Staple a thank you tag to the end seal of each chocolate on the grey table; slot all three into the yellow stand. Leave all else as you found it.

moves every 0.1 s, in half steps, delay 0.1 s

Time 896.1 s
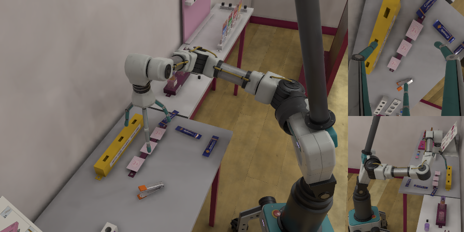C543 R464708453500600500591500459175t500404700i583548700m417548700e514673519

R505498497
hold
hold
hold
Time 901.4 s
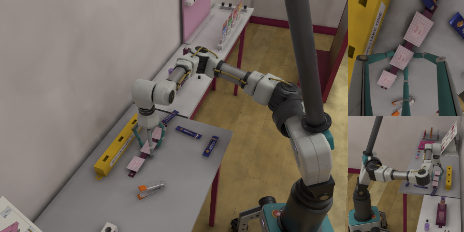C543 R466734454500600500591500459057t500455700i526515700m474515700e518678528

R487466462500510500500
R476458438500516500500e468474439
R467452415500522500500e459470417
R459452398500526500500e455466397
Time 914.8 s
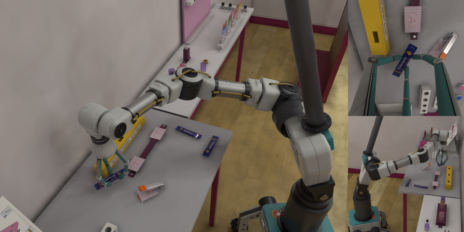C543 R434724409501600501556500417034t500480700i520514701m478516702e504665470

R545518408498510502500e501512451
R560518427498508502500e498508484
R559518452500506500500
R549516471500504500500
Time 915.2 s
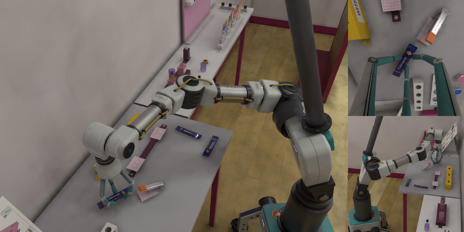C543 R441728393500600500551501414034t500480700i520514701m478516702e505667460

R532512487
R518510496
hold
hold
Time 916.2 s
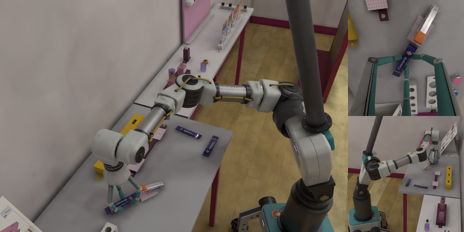C543 R446731391500600500550500414034t500480700i520514701m478516702e504668462

R516508509
R516510509
R516512509
R513510505
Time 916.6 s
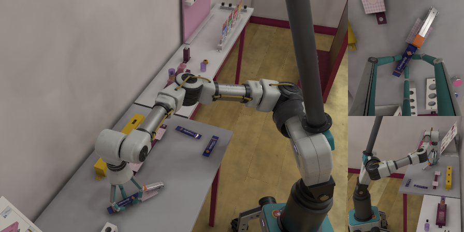C543 R448732392500600500549500413034t500480700i520514701m478516702e504668466

R509508504
hold
R504502499
hold
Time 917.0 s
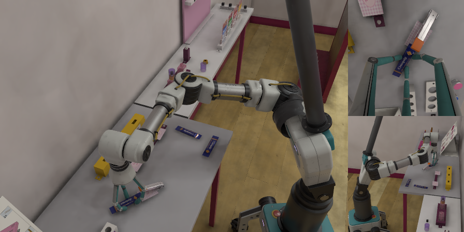C543 R449734393500600500550500413034t500480700i520514701m478516702e503669468

hold
hold
R502498500t500503500i499495500m500497500
R502496500t500501500i500498500m500499500
R502492500t500500499i501500500m499500500
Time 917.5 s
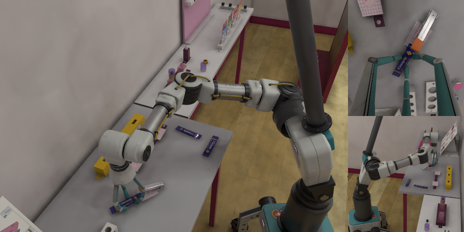C543 R449734393500600500550500413035t500479701i520514701m478515702e503669468

R502486500t500500499i501501500m499501500
R503478497t500499500i502501500m498501500
R503474497t500498500i503501500m497501500
R502474498t500494499i505502499m495502499
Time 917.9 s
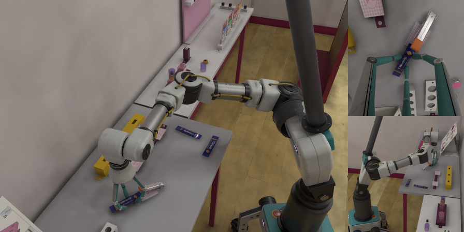C543 R450732393500600500550500413038t500478700i521515701m477517702e503668468

R502478500t500490500i507503499m494502499
R502486500t500492500i505501499m497500498
R502492500t500496500i502499499m499498499
Rm501498499
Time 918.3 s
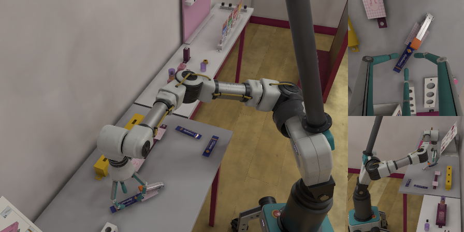C543 R449729393500600500550500413052t500468700i528518700m472518700e504667468

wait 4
R504500499
hold
hold
hold
R504492499t500503500i498498500m503498500
R504486501t500505500i496497500m505497500
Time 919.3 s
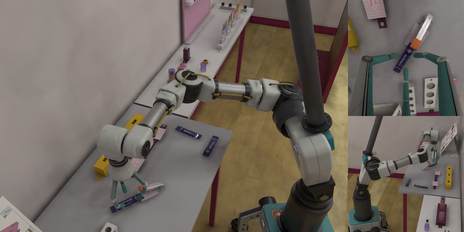C543 R450729393500600500550500413051t500468700i527516700m472516700e504667468

R508474507t500505500i496497500e503486505
R512466510498500500500t500505500i496498500m505497500
R520462514t500505500i496498500m505497500
R528462516t500505500i496498500m505497500
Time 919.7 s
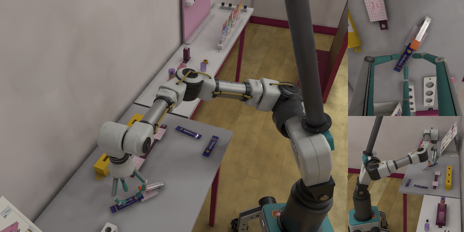C543 R450726394500600500550500413039t500474700i523513699m477513700e504665469

R537472520t500505500i496497500m505497500
R544482521t500505500i496497500m505497500
R546492521t500505500i496498500m505497500
R543496517t500505500i496498500m505497500
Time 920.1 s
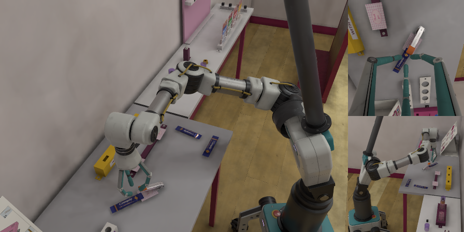C543 R456721398500600499550500413026t500481700i518510699m484509700e505662476

R532500513t500505500i496498500m505497500
R523500509t500505500i496498500m505497500e502500516
Rt500505500i496498500m504498500e501498506
Rt500504500i496498500
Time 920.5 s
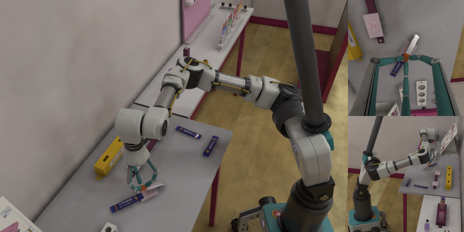C543 R461721401500600499550499413013t500487700i513507699m490506700e505661482

Ri496498500
Rt500503499i496498499m505497498
Rt500510496i489493495m513492494
R504498499t500500501i499499500m499500500
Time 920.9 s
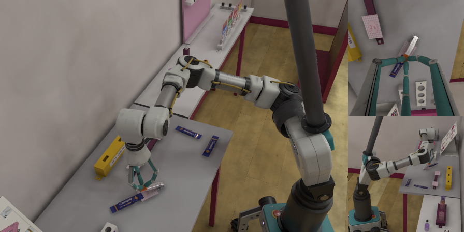C543 R462721401500600499550499413006t500491700i509505699m493505700e506661482

R504504499t500498501
R502512498502500500500
R499522496
R497530495
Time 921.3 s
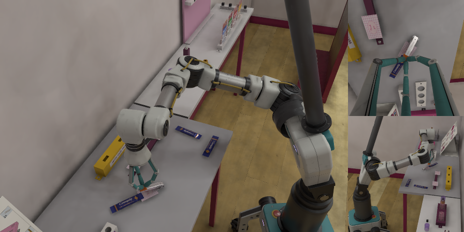C543 R462722401500600500550500413003t500492700i507504699m493504699e505661482

R495532495
R495532495500500502500
R497530495
R499528496
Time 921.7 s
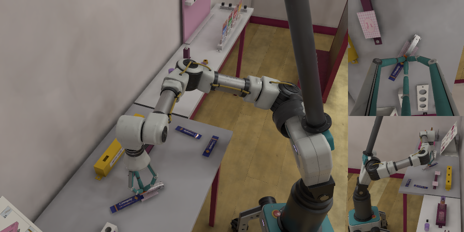C543 R461727401500600500550500413003t500492700i507504699m493504699e505664481

R500528498
R500528498
Rt500503499i495497498m503497499
R502520498t500509497i487493495m511493496
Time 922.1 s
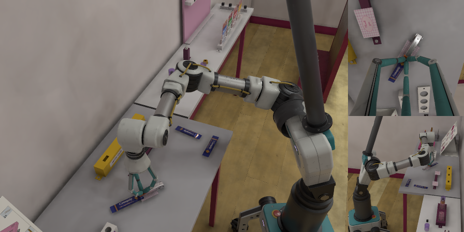C543 R461729400499600500549500413003t500492699i507504699m494504698e504666481

R502520498502500498500t500516494i479488490m519488491
Rt500520492i474485487m524486488
Rt500519492m524486487
R503516497t500519492i474486487
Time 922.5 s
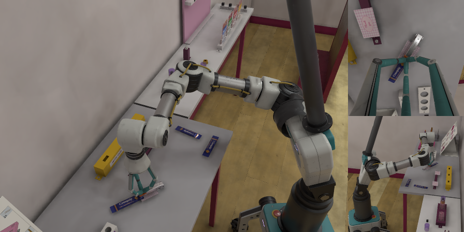C543 R460730401499600500549501413000t500495697i504502697m496502697e504666481

R503508497m525486487
R503500497t500521491i472485485m527484486
R506486499t500522490i471484484m528484485e502492500
R511470502t500496503i503502503m496502503e505482503
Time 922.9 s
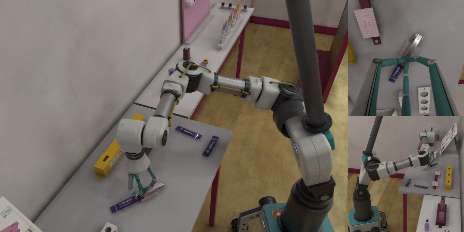C543 R461729400500600500549501413000t500495697i504502697m497502697e504666481

R513462503t500501500i494497498m505497499e507478505
R513458503t500512495i481490491m518490492
R509458502t500519492i475486487m524486488
R504468499t500498502i502502502m497502502
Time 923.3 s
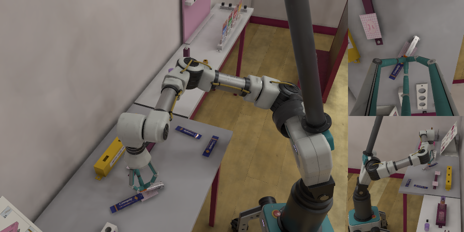C543 R462723401500600501549501413000t500495697i505502698m496502698e505662482

R502482498t500497502i503503502m496502502
Ri502502501
Ri501501500
hold
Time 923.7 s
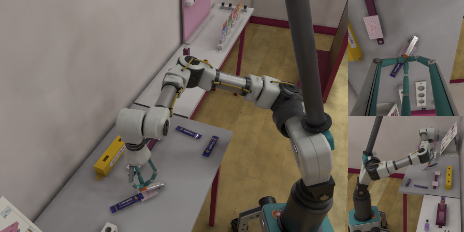C543 R462720401500600501549501413003t500492699i507504700m493504700e506660481

Rt500493500i506504500m494504500
Rt500486500
Rt500486500i505503500m495503500
Rt500484500
Rt500483500
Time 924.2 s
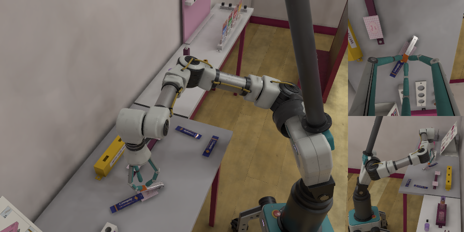C543 R462720401500600501549501413021t500479699i513507700m487508700e506660481

Rt500485500
hold
hold
hold
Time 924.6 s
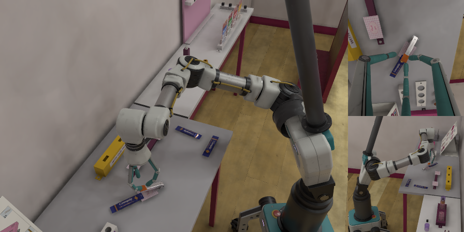C543 R462720401500600501549501413033t500461699i513508700m487508700e506660481

hold
R499500494
R491502488
R483506477
R472510467500502500500
R467518462
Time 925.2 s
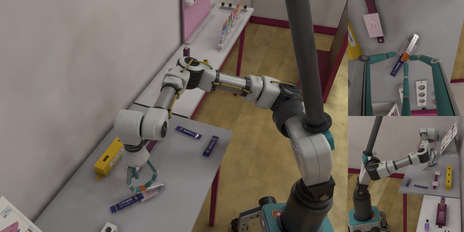C543 R461721400500600500549500413034t500460699i513508700m487508700e505661479

R467526462
R475536471
R485542481
R494546491500502502500
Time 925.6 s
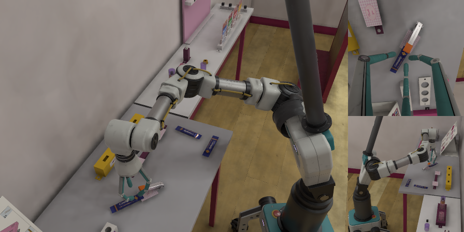C543 R455724394500600501549500413034t500460699i513508700m487508700e504664470

R497542497e497522503
R502534498
R502522498
R504512499
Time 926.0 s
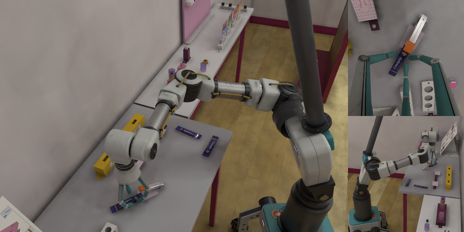C543 R454733392500600501548501412034t500460699i513508700m487508700e503668470

hold
hold
hold
Rt500506500i496498500m504498500
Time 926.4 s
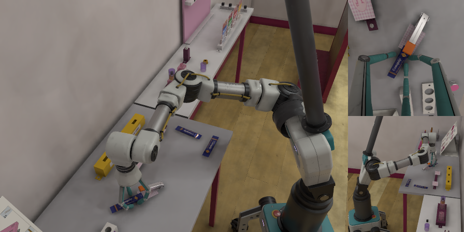C543 R454735393500600501548501412034t500460699i513508700m487508700e503668470

hold
Rt500505501m503498500
Rt500505501
Rt500506500
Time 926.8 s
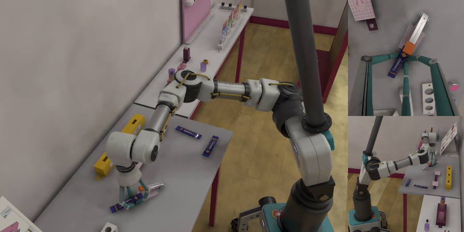C543 R454735393500600501548501412025t500466700i510506700m490506700e503668470

Rt500507500
Rt500508499i500499500
Rm500498499
Ri501496499m500497499
Ri501495499m500495499
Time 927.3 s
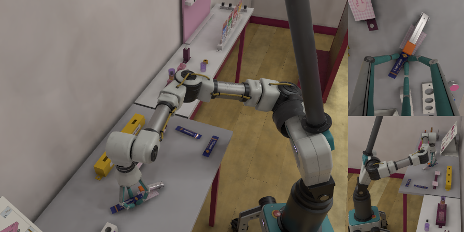C543 R454735393500600501548501412022t500472700i509507700m490507700e503668470

Ri501493498m500494499
Ri500493498m500492499
hold
R502498498
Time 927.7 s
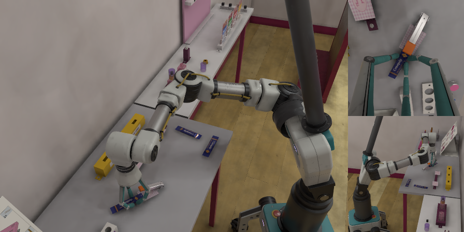C543 R454735393500600501548501412021t500470701i510505699m491505699e503668470

R497496497
R491494496
R478490495
R463486498
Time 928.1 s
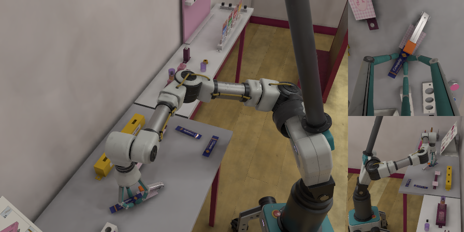C543 R453734392500600501548501412021t500470701i510504699m490504699e503668470

R448482505500498500500
R438480518500494500500
R442472527500484500500
R454466533500472502500
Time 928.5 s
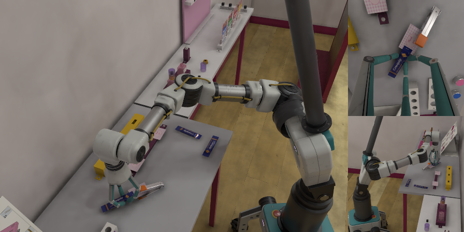C543 R445732393500600501549500413021t500470701i510504698m490504699e504669464

R472456533500458502500e504486491
R488450531500448502500e505480503
R499446533500442502500e503478516
R508448535500438502500e502480526
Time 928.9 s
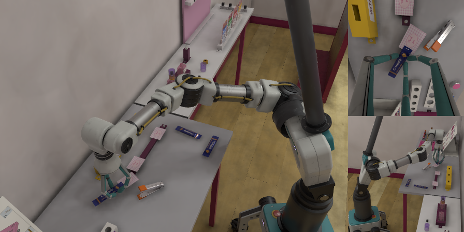C543 R438725399500600500567500426021t500470701i510504698m490504699e504666463

R509452541502436502500
R512454546504436501500
R516458552506436501500
R518460555510438500500
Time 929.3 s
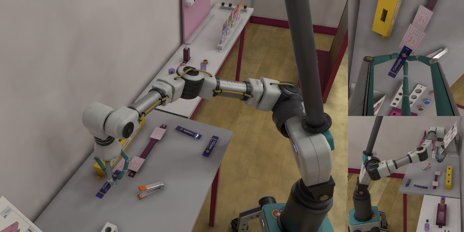C543 R439717406499600501590502456021t500470701i510504698m490504699e505663469

R520464561516440498500e504478526
R520466561522442497500e515460521
R522470561526442498500e523442520
R522472563529444502500e522446526
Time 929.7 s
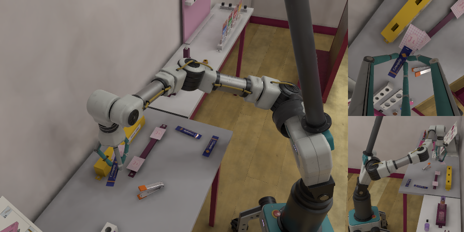C543 R442711417498600509600503491021t500470701i510504698m490504699e506658476

R524474564532444505500e526446535
R525480566534446507500e528450541
R525482566535448509500
R527484566535450511500
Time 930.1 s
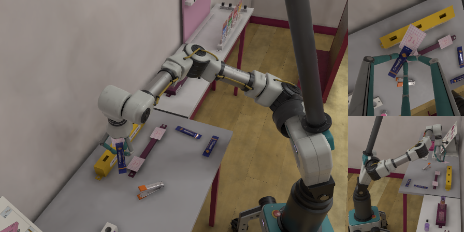C543 R444707430489596525596504526021t500470701i510504698m490504699e511647483

R527486566534450515500
R527488568533448517500
R528488570531448520500e534484587
R526490572531450522500
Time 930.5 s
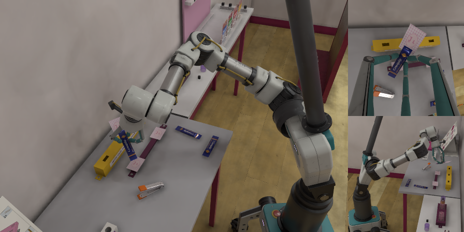C543 R448704443472588538584503555021t500470701i510504698m490504699e516643495

R527492574530452526500
R525494576529452528500
R526496580530456532500
R525500585529460537500
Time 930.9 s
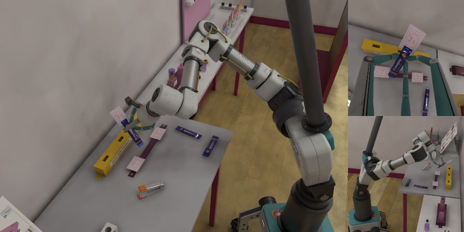C543 R450702456447574541563502578021t500470701i510504698m490504699e523641512

R521502585529468541500
R517504584528474545500
R511506577528484551500
R505510571526492554500
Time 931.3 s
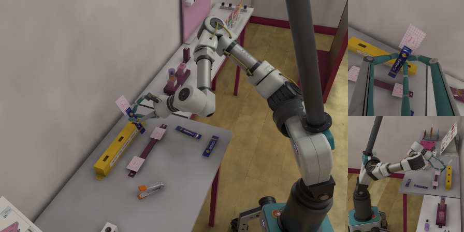C543 R451701471423552538544500590021t500470701i510504698m490504699e532647531

R497512560527496556500
R490514549524498552500e487578525
R487514536520500545500e482582520
R487516525516500533500e486580520
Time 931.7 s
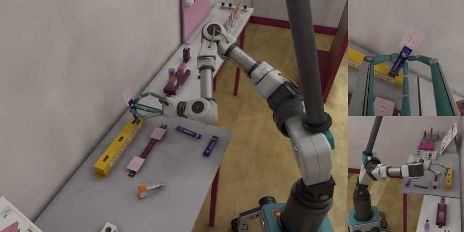C543 R450701483410519540541499591021t500470701i510504698m490504699e533658538

R491512514511500520500e490562512
R495508507505500511500e496546509
R498504500
hold
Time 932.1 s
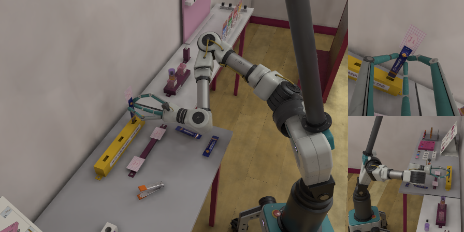C543 R448703487409503541541499591021t500470701i510504698m490504699e531669541

R502496498500500502500
hold
hold
hold
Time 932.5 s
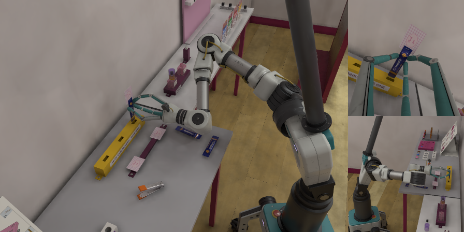C543 R448703487409502541541500591021t500470701i510504698m490504699e530671541

hold
hold
R501496496
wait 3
R502498500500498498500
R501496504496494493500e523508521
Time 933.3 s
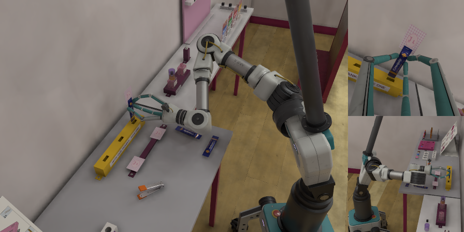C543 R448703487409502541541500591021t500470701i510504698m490504699e530671540

R498496509493490487500e542516544
R498494511493490485500e548520549
R499500506495492489500
R500506500
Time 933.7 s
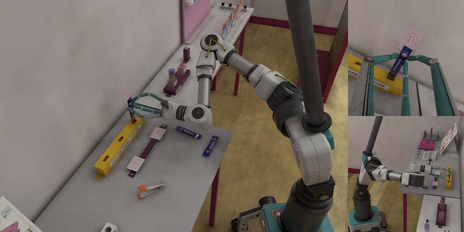C543 R447704488407509537537500593021t500470701i510504698m490504699e535672546

R502510498
R502512498
R502510500
R502510498
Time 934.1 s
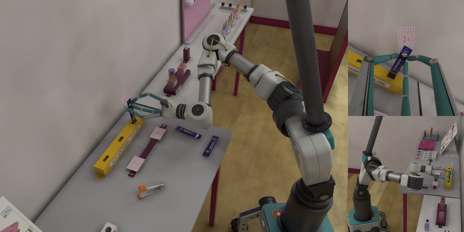C543 R447706488407512535535500594021t500470701i510504698m490504699e537674547

R502510498
R503510497
R503510497
R503510497
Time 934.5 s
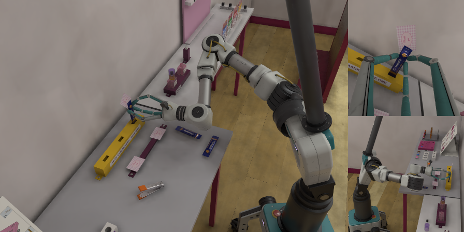C543 R447708488407511535535500594021t500470701i510504698m490504699e536675547

R502510498
R502510498
R502510498
R503510497
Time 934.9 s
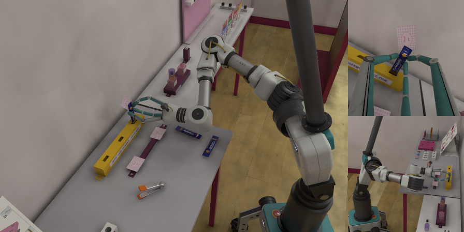C543 R447710488407511535535500594021t500470701i510504698m490504699e535676547

R503512497
R504512499e504520507
R502512500e504526507
R502510500e504528507
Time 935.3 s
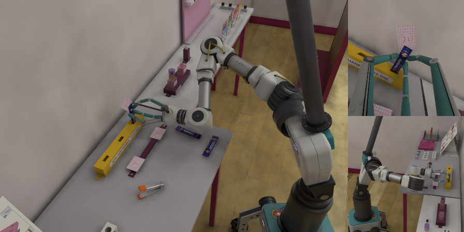C543 R447713488407511535535500594021t500470701i510504698m490504699e535677546

R502510498
R502510498
R502510498
R503508497
